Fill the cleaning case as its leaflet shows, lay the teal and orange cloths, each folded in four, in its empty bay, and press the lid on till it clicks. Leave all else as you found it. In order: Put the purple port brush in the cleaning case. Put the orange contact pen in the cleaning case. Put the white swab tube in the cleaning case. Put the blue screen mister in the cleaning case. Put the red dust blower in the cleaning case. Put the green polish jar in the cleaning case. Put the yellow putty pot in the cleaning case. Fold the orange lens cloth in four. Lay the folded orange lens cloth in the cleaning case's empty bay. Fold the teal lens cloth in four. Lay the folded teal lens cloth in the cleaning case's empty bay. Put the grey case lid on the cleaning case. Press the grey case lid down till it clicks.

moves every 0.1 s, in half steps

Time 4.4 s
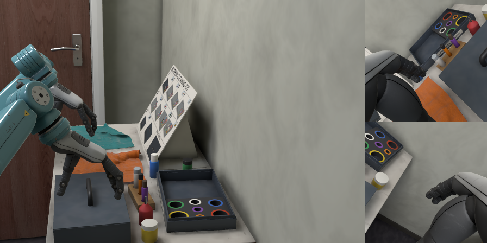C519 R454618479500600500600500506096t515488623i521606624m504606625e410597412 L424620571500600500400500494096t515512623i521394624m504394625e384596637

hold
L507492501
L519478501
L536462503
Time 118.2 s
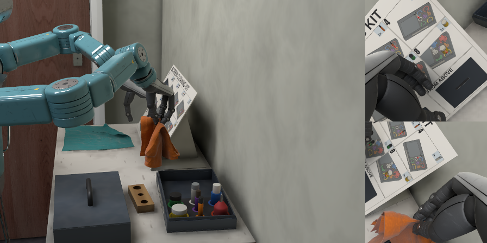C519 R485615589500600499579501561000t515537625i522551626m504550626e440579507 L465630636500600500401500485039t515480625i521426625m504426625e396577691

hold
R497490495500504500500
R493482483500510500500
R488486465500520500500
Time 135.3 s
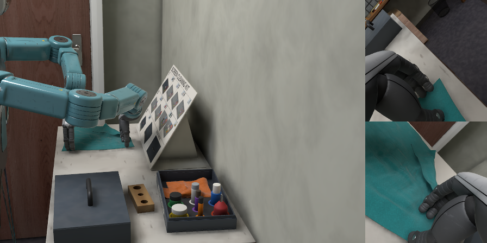C519 R451661659501600499474501597033t515523625i521570625m504570625e433603572 L404661647500600500488500599031t515477624i521430625m504430625e377595736

Rt500506500i500496501m500496501 Lt500495500i500505500m500505500
Rm500495500
Rt500506500i500493500m500495500 Lt500496500i500505500m500505500
R501508497t500505500i500492500m500495500 Lt500496500i500505500m500505500
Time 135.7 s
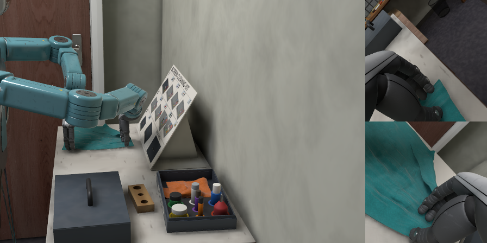C519 R451661660501600500474501597022t515529625i521566626m504565625e433603572 L404661647500600500488500599022t516472624i521434626m504436625e377595736

Rt500505500i500492499m500495500 Lt500496500i500505500m500505500
Rt500506500i500492499m500495500 Lt500496500i500506500m500505500
Rt500506500i500492499m500495500 Lt500496500i500506500m500505500
Rt500506500m500495500 Lt500495500i500507500m500505500
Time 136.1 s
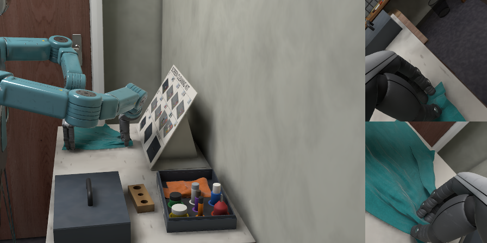C519 R451661659501600499474501597010t515533625i521557625m504559626e433603572 L404661647500600500488500599013t516468625i521439626m504441626e377595736

Rt500503499i500495500m500495500 Lt499495500i500507500m500505500
Ri500495500m500495500 Lt499495500i500503499m500506500
Rt500501499i500495500m500495500 Lt500495500m500506500
Ri500494499m500495500 Lt500494500m500506500
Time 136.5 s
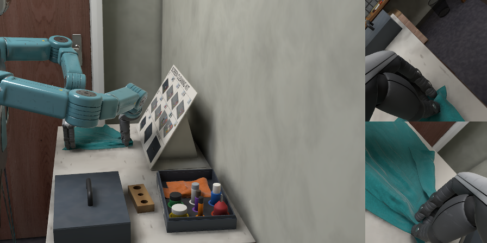C519 R451661659501600499474501597004t515533625i521551626m504553625e433603572 L404661647500600500488500599003t515464625i521443625m504448626e377595736

Ri500495499m500495500 Lt500494500m500506500
Rm500495500 Lt500493500
Rt500507498m500499499 Lt500492499
Rt501515496i498492497m500497498 Lm500502499
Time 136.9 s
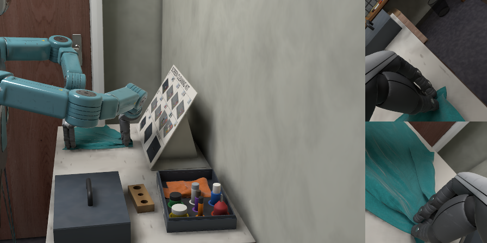C519 R451661659501600499474501597000t515533625i522549625m504548625e433603572 L404661647501600500488500599000t515459626i521443625m504452626e377595736

Rt502521493i498488495m500496497 Lt501492497i500505499m500504498
Rt502521493i498487494 Lt501487494i499509497m500506497
Lt502481491i499512495m501507496
R501506497m501496498 Lt502484493
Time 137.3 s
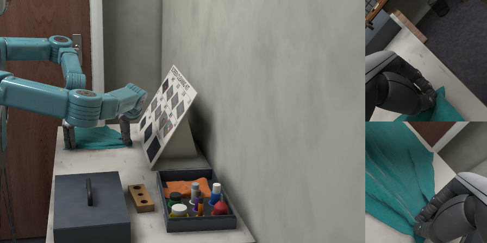C519 R451661659501600499474501597000t514538624i518550625m504548624e433603572 L404661647501600500488500599000t515453623i521446625m504454625e377595735

R502496499 L499494503
R504486498 L499484503
R502480499 L500478500
R500478500 L499478498
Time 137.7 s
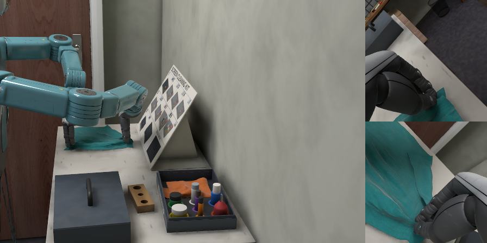C519 R451658659501600499474501597000t514538624i518550625m505548624e434602572 L404658648500600501488499599000t516453623i521445625m505455624e377594736

R500486500 L500486500
R500496500
hold
Lm499501498
R500498500 L500498500
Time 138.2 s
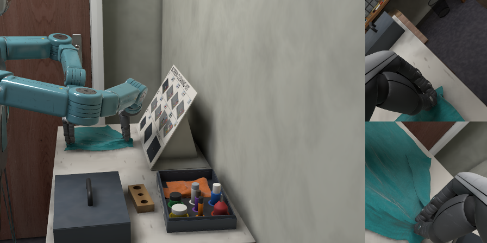C519 R451657659501600499474501597000t514538624i518550625m505548624e434601571 L404656648500600501488499599000t516453623i521445625m505455624e376593736

R500482500 L500482500m500501498
R500460500 L499462498t501489496i500509497m500500499
R501434497 L500436496t500498499i500503500m500498501
R502416492 L502416495t500502500i500501500m500497501e500452500
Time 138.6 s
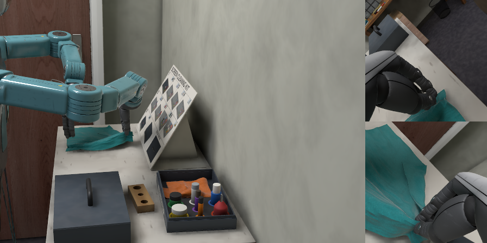C519 R451649659501600499474501597000t514538624i518550625m505548624e434598571 L404649647500600501488499599000t515452623i522444625m504453624e376589736

R503406485e502452487 L503406489498498501500i500501500e502444495
R503404480500502500500e500450484 L504404482498496501500t499502500m500498501
R505404475500504500500e497452481 L504404478500496500500
R506406469499504503500e495456482 L504406473500496500500t499501500m499498501
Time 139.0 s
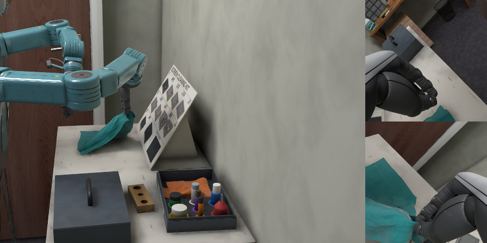C519 R452628655501600499475501597000t514538624i518550625m505548624e434588567 L405628644500600500486500599000t516453623i522443626m504452624e377577734

R509406466499504503500e494458480 L506406469500496500500
R509408466500506500500e493462479 L506408469501496502500
R507412467e492464481 L505410472500496500500
R505416468500504500500e493460490 L504416473500496500500
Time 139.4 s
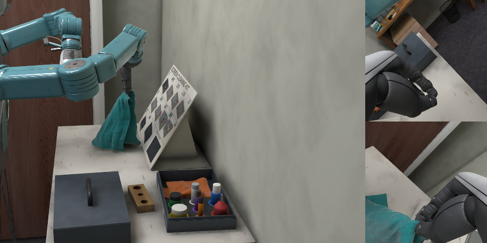C519 R454609648500600499479501598000t514538624i518550625m505548624e433579563 L406608638500600500482500598000t516454623i522443626m503452624e378566728

R506436477 L502436478500496500500
R505458484500502500500 L503456485
R502482492 L503480494i499502499
hold
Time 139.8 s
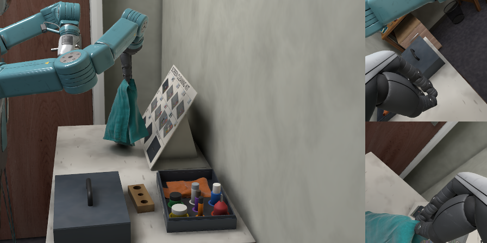C519 R454599644500600500480501598000t514538624i518550625m505548624e432575562 L407598634500600501481499598000t516454623i522444626m503452624e378561724

R500498500
hold
hold
Lm500499500
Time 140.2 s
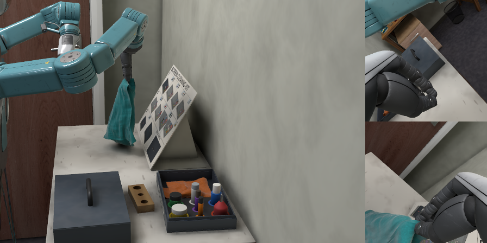C519 R454598644500600499480501598000t514538624i518550625m505548624e432575562 L407598634500600500481500598000t515454623i521444625m503452624e378561724

hold
hold
hold
hold
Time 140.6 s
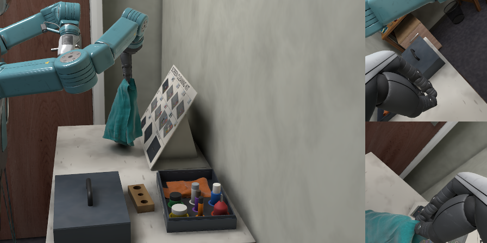C519 R454598644500600499480501598000t514538624i518550625m505548624e432575562 L407598634500600500481500598000t515454623i521444625m504452624e378561724

hold
Lm501499501
hold
hold
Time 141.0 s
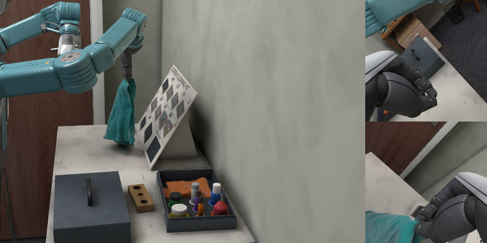C519 R454598644500600499480501598000t514538624i518550625m505548624e432575562 L407598634500600500481500598000t516454623i521444625m504451625e378561724

hold
hold
hold
hold
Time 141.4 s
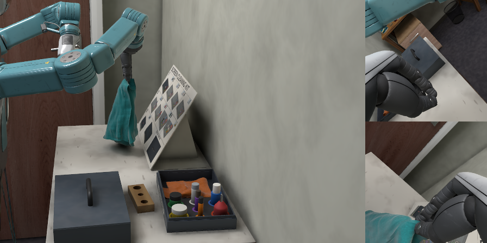C519 R454598644500600499480501598000t514538624i518550625m505548624e432575562 L407598634500600500481500598000t516454623i521444625m504451625e378561724

hold
Lm499500500
hold
hold
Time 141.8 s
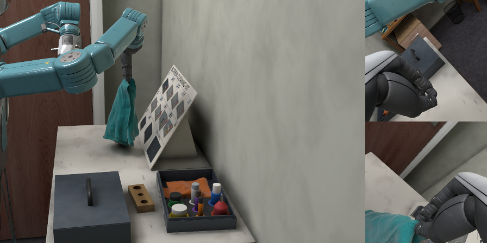C519 R454598644500600499480501598000t514538624i518550625m505548624e432575562 L407598634500600500481500598000t516455623i521444625m504451625e378561724

Lm500499500
R500496500500504500500 L499502503500498500500t500501500i500501499m500498500
R497486499500510500500 L499504507500496500500t499510501i500495500m500491501
R494474497500518500500 L500506513500492500500t499519501i500489500m500483501
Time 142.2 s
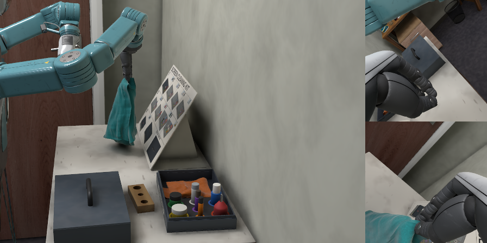C519 R454597644500600499483501599000t514538624i518550625m505548624e431574562 L406599635500600501479499598000t515456623i521443625m504449625e377561725

R491460491500526500500 L502508521500488500500t499522501i500487501m500482501
R487454489500534500500 L503512530500486500500t500515500i500490500m500486500
R483456486500538500500 L504514537500484500500i500495500
R483466486500538500500 L503516539500480500500t500502500
